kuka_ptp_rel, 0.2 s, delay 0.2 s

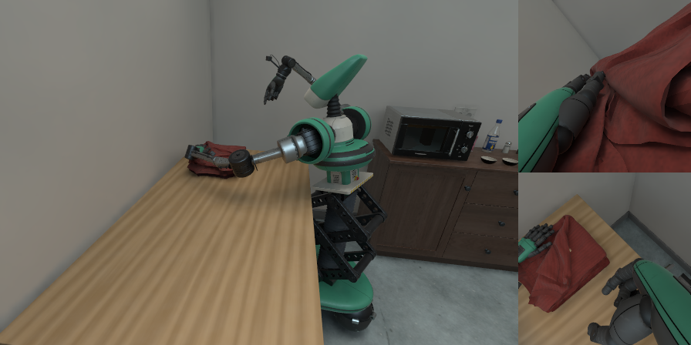R joints 128 27 -70 92 104 -97 114, 462 36 1166, -22 64 -73, 76 -36 -54, 27, tips 15 18 124, 15 76 125, 6 43 74, -10 40 66, -21 39 59. L joints 71 48 -55 54 128 -50 -74, 705 299 812, 31 -36 -88, -60 65 -48, 30, tips 55 -104 74, 26 -144 96, 4 -153 102, -18 -145 97, -40 -123 85. Torso joints 162. Base. Camera -498 1199 1434, 59 -69 -42, -75 -66 4

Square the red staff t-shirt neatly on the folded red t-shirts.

L: PTP_REL {A1 -0.38, A2 -0.05, A3 0.22, A4 -0.08, A5 0.07, A6 0.03, A7 -0.34}
L: GRIP(29.5)
